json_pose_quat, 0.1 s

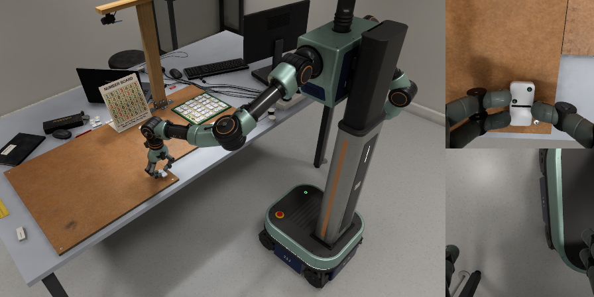R 2 -309 447, 0 0 -100, 9 100 0, 126, tips 0 -75 146, 12 74 147, -12 74 147. L 384 656 775, 0 0 -100, -1 -100 0, 18, tips 0 19 130, 12 -16 130, -12 -15 131. Base. Camera -588 1181 1793, 57 -51 -64, -69 -73 -3
{"right": {"position": [0.002, -0.309, 0.447], "rotation": [0.001, 0.044, 0.999, 0.001], "gripper": 0.126, "thumb": [0.000, -0.075, 0.146], "index": [0.012, 0.074, 0.147], "middle": [-0.012, 0.074, 0.147]}, "left": {"position": [0.384, 0.656, 0.775], "rotation": [0.000, 1.000, -0.003, 0.000], "gripper": 0.018, "thumb": [0.000, 0.019, 0.130], "index": [0.012, -0.016, 0.130], "middle": [-0.012, -0.015, 0.131]}, "base": [0.000, 0.000, 0.000]}

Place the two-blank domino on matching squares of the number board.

{"right": {"rotation": [0.000, 0.044, 0.999, 0.001]}, "left": {"position": [0.408, 0.620, 0.785], "rotation": [0.004, 1.000, -0.003, 0.001], "gripper": 0.003, "thumb": [0.000, 0.016, 0.128], "index": [0.012, -0.013, 0.129], "middle": [-0.012, -0.013, 0.129]}}
